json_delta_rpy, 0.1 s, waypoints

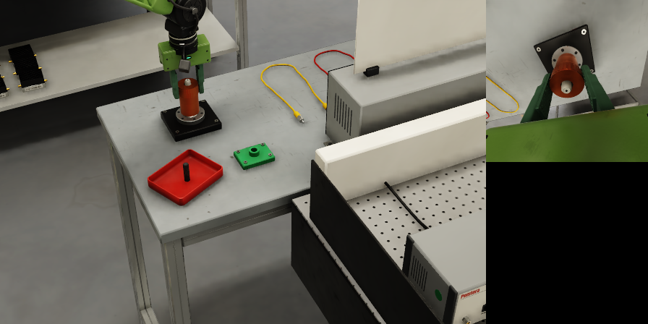R 932 127 90, 0 0 -100, -97 24 0, 49. Camera 222 -1301 1191, 39 66 -64, 84 -53 -3

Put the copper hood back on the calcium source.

{"arm": {"position": {"x": -0.1, "y": 0.0, "z": 0.2}, "rotation": {"roll": 0.3, "pitch": 0.6, "yaw": -20.5}, "grip": 0.38}}
